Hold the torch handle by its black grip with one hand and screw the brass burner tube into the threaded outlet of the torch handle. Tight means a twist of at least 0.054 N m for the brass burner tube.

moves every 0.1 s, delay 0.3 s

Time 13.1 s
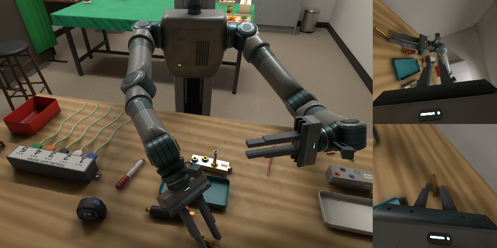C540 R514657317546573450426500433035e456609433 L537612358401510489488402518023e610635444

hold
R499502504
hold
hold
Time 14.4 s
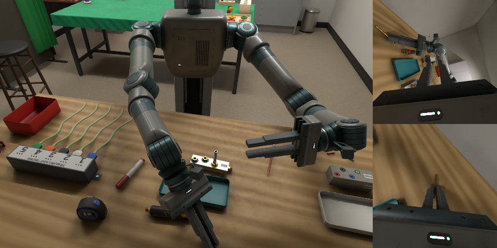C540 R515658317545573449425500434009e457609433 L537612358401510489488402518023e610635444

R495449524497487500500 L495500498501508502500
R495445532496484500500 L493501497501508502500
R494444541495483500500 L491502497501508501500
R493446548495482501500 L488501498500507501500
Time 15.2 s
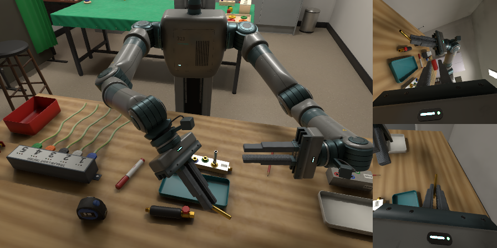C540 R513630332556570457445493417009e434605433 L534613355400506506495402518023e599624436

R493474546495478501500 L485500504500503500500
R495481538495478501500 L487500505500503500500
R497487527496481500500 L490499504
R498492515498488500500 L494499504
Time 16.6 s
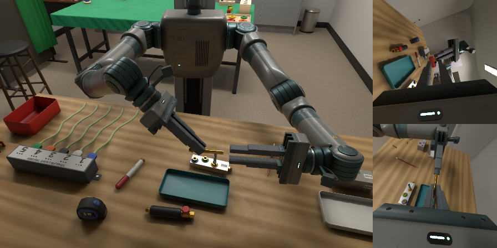C540 R508614359570568478485483403009e415604436 L525614355401504514498401517023e588617431

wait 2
L493498505500500499500
L486498506499500498500
L477498507
L472499507
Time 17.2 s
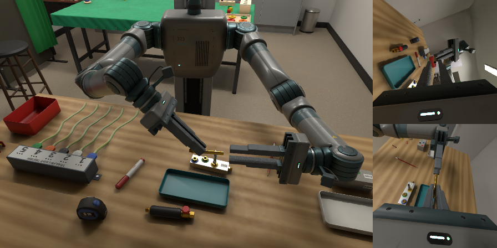C540 R508614359570568478485483403009e416604436 L525614355401504514498401517023e588617431

L473500507
L478501506
L487500505
L493499503500500500500
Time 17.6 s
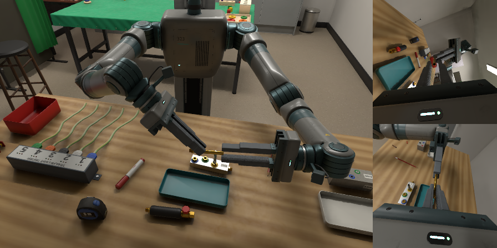C540 R508614359570568478485483403009e416604436 L519614357401506514496402518023e587621432

hold
hold
hold
hold
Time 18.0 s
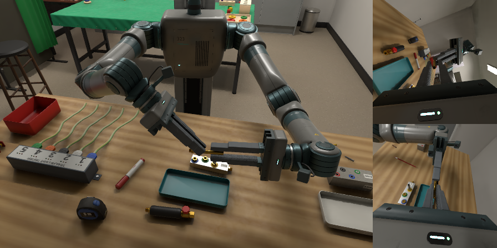C540 R508614359570568478485483403009e416604436 L513614358401506514496402518023e586624432

hold
L501498502
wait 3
L500499503500500500477
hold
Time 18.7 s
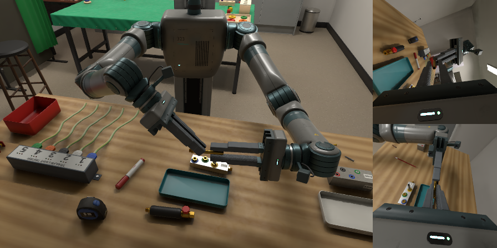C540 R508614359570568478485483403009e416604436 L513614358401506514496402518023e586624432

hold
hold
R500499501500500500527
hold
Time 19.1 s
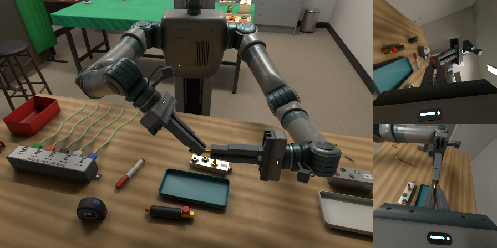C540 R508614359570568478485483403009e416604436 L514614358401506514496402518009e586624432

hold
hold
R499497502500500500537 L500498502
R494490504 L506498501
R486484506 L513497500
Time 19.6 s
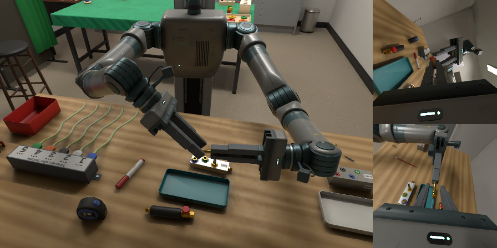C540 R508614359570568478485483402036e416604436 L514614358401506514496402517008e586624432

R474486505502501501500 L519497501
R464495501503501502500 L520497503
R458510493505502503500 L520496505
R459522485506502504500 L521495506500501500500
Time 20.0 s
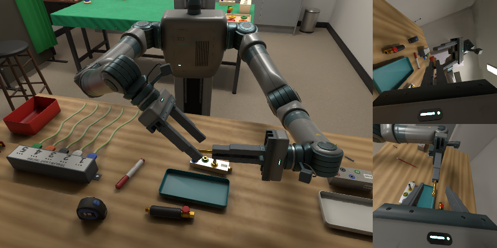C540 R507612359570568478485484402073e415603436 L515614358401506514496402517008e587623432

R463533478506502504500 L524494506
R468540474506503504500 L526493507500502500500
R474545472506503504500 L527491508
R478546473505503505500 L527490509500502499500
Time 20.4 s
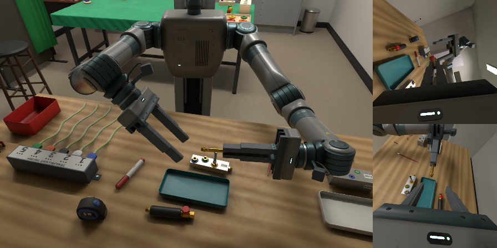C540 R494613357568571480484488402073e410602438 L522613358401506514496402517008e590622433

R483545476505502505500 L526490510
R488542481504502504500 L524489510
R493538486504502504500 L520489511500501499500
R496533492504503504500 L516490511500502499500
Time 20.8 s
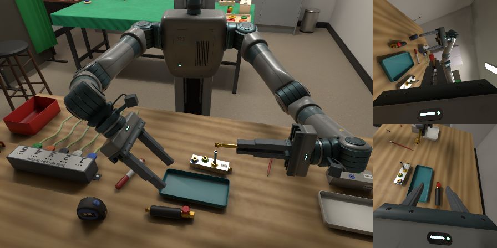C540 R484628347564575484481495402073e416602436 L532611360401507516496402517008e595620434

R498521496 L510493509
R499510500
hold
hold
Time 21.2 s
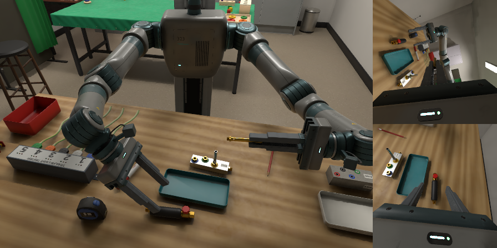C540 R481642341560579487480499402073e426602434 L539608363402508517495402517008e600618435

hold
hold
hold
hold
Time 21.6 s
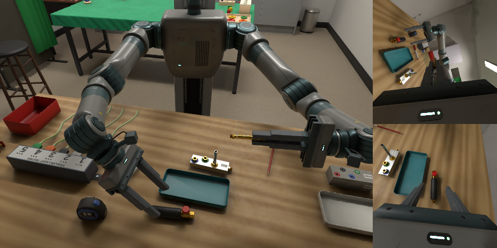C540 R481645341559580487478500402073e428602433 L541607364402508518495402517008e600618435

hold
R500498503
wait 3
R504506502500499500474
R509513501500499499500
R511517501
R510518501
R507516502
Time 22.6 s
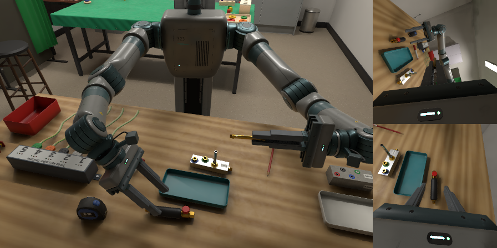C540 R482646340559580487479500402048e428603433 L540607364402508518495402517008e600618435

R506514502
R504509502
hold
R500500503
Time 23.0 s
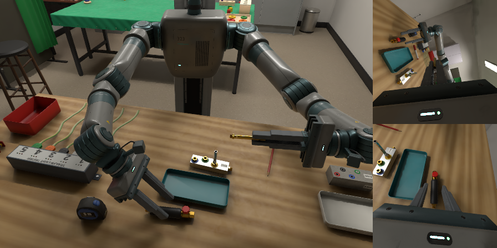C540 R485652340560579488479501402047e432605433 L540607364402508518495402517008e600618435

hold
hold
hold
hold
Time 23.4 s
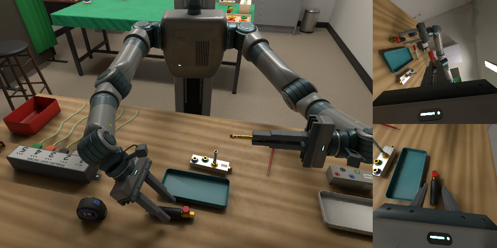C540 R486654340560579488479500402047e433606433 L541607364402508518495402517008e600618435

R499499504
hold
hold
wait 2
R499507503 L499498503521498496500
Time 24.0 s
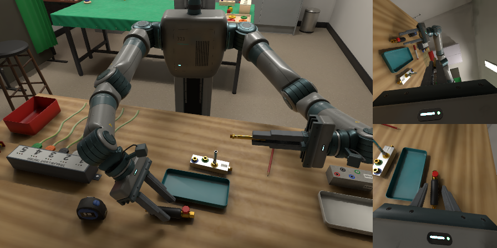C540 R486654340560579488479500402047e432607433 L541607364402508518495402517008e600618435

R499515503 L499498503542497492500
R499515503 L499499502558496489500
R500509503 L499499501558495488500
R499503503 L499499502542497491500
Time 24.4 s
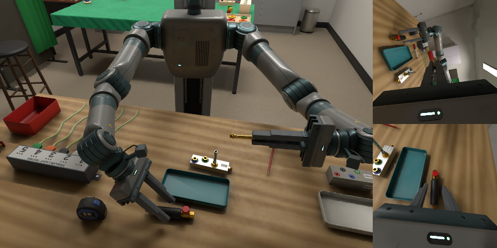C540 R486655340560579488479500402047e432607433 L540607364402508518493400505008e600618435

L500498503522498495500
hold
R499499503500500500460
R500499503500500500460
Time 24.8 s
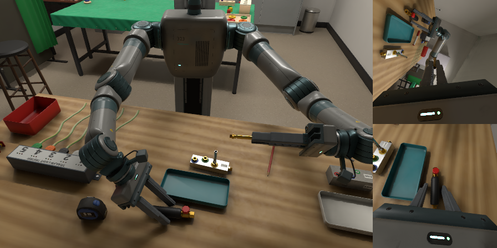C540 R486658340560579488479500402047e433609433 L540607364402508519483416448008e601617435

R500499503500500500460
R500500504500500500490
R500498504499500500490 L499499502504500499500
R499488505499500500490 L499499502521498496500
